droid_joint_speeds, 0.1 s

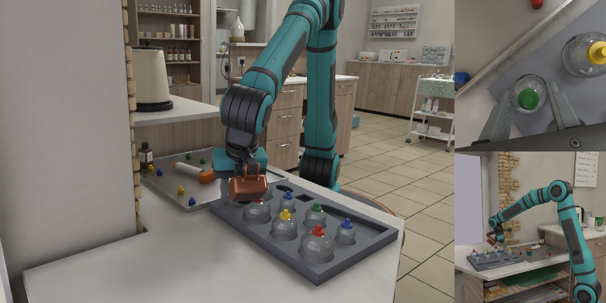R joints -38 15 104 -12 75 -35, 596 366 763, -6 -30 -95, -98 21 0, 41. Camera 903 1016 1096, -38 -87 -30, -92 40 2

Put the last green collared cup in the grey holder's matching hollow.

[0.00, 0.00, 0.00, 0.00, 0.00, 0.00, 0.52]
